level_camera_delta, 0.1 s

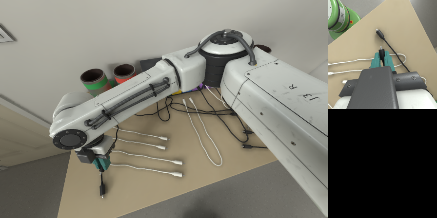R -211 420 66, -4 93 -37, -99 1 13, 16. Base. Head -14 54. Camera 497, 0 81 58, 100 0 0

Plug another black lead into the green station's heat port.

R490497521500534500484 B500500500 E499500
